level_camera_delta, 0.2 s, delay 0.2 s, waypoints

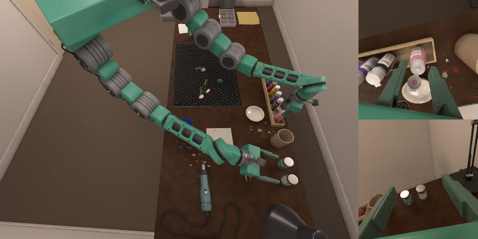R 348 683 118, 92 31 -22, -23 0 -97, 86. L 559 842 455, 0 100 0, -51 0 -86, 39. Base. Camera 948, -4 89 45, 100 4 0

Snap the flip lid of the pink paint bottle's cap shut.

R500500501500500500500 L450410440483517488500 B500500500
